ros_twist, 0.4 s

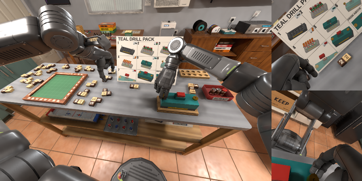R 464 -7 57, 0 0 -100, -97 23 0, 20, tips 14 27 125, 24 63 125, 6 62 125, -10 40 66, -21 39 59. L 420 262 171, 0 0 -100, -100 0 0, 39, tips 15 -9 124, 15 -83 125, 7 -43 74, -10 -40 66, -22 -39 60. Base. Head 18 40. Camera 133 28 418, 64 24 -73, 31 -95 -4

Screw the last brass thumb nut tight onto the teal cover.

right_twist: {linear: {x: 0.001, y: -0.001, z: -0.002}, angular: {x: -0.01, y: 0.00, z: -1.05}}
right_gripper: {position: 0.000}
right_thumb: {thumb_x: 0.011, thumb_y: 0.092, thumb_z: -0.038}
right_index: {index_x: -0.007, index_y: -0.049, index_z: -0.016}
right_middle: {middle_x: -0.002, middle_y: -0.034, middle_z: -0.020}
right_ring: {ring_x: 0.000, ring_y: 0.000, ring_z: -0.008}
right_little: {little_x: 0.003, little_y: 0.000, little_z: -0.007}
left_twist: {linear: {x: 0.000, y: 0.000, z: 0.000}, angular: {x: 0.00, y: 0.00, z: 0.00}}
left_gripper: {position: 0.039}
left_thumb: {thumb_x: 0.000, thumb_y: 0.000, thumb_z: 0.000}
left_index: {index_x: 0.000, index_y: 0.000, index_z: 0.000}
left_middle: {middle_x: 0.000, middle_y: 0.000, middle_z: 0.000}
left_ring: {ring_x: 0.000, ring_y: 0.000, ring_z: 0.000}
left_little: {little_x: 0.000, little_y: 0.000, little_z: 0.000}
cmd_vel: {linear: {x: 0.000, y: 0.000}, angular: {z: 0.000}}
head: {pan: 0.00, tilt: 0.00}
